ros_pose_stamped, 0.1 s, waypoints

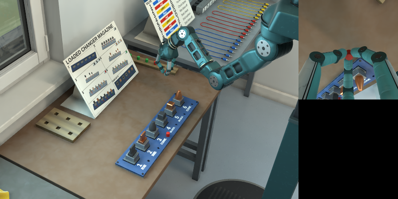R 572 -141 97, 2 4 -100, -98 -19 -3, 10, tips 0 -12 151, 13 7 152, -12 7 152. Base. Camera -172 1343 1264, 38 -68 -63, -85 -52 5
pose: {position: {x: 0.5725, y: -0.1410, z: 0.0969}, orientation: {x: -0.770, y: 0.638, z: 0.003, w: 0.023}}
gripper: {position: 0.0100}
thumb: {thumb_x: 0.0000, thumb_y: -0.0119, thumb_z: 0.1511}
index: {index_x: 0.0125, index_y: 0.0072, index_z: 0.1520}
middle: {middle_x: -0.0117, middle_y: 0.0067, middle_z: 0.1517}
base: {forward: 0.0000, left: 0.0000, turn_left: 0.000}

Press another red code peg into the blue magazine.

pose: {position: {x: 0.5239, y: -0.0641, z: 0.1105}, orientation: {x: -0.810, y: 0.584, z: 0.049, w: 0.020}}
gripper: {position: 0.0000}
thumb: {thumb_x: 0.0000, thumb_y: -0.0003, thumb_z: 0.1445}
index: {index_x: -0.0060, index_y: -0.0039, index_z: 0.1402}
middle: {middle_x: 0.0066, middle_y: -0.0033, middle_z: 0.1402}
